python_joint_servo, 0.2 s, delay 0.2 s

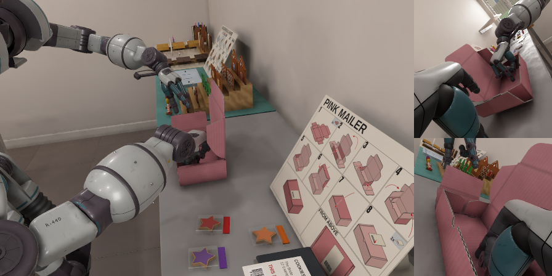R joints 43 50 -46 117 64 -39 -9, 583 -72 18, 12 32 -94, 56 76 33, 0, tips 29 51 101, 27 54 151, 8 54 93. L joints 53 73 -54 122 106 -25 -50, 560 189 118, 28 -35 -89, -31 85 -43, 82, tips 23 12 153, 21 -127 154, 8 -54 93. Torso joints 513. Base. Camera 518 -1003 571, 10 89 -45, 99 -15 -9
right.servo_j([0.751, 0.870, -0.808, 2.040, 1.111, -0.680, -0.151])
right.gripper.move(0.000)
right.move_thumb(0.029, 0.051, 0.101)
right.move_index(0.027, 0.054, 0.151)
right.move_middle(0.008, 0.054, 0.093)
left.servo_j([0.921, 1.282, -0.942, 2.137, 1.844, -0.441, -0.880])
left.gripper.move(0.082)
left.move_thumb(0.023, 0.012, 0.153)
left.move_index(0.021, -0.127, 0.154)
left.move_middle(0.008, -0.054, 0.093)
torso.move(0.513)
base.move(0.000, 0.000, 0.000)

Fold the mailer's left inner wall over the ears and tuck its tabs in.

right.servo_j([0.746, 0.853, -0.819, 2.017, 1.092, -0.675, -0.159])
right.move_thumb(0.029, 0.053, 0.100)
right.move_index(0.023, 0.068, 0.155)
left.servo_j([0.924, 1.278, -0.939, 2.130, 1.850, -0.447, -0.885])
left.gripper.move(0.085)
left.move_thumb(0.021, 0.014, 0.152)
left.move_index(0.021, -0.130, 0.152)
torso.move(0.512)
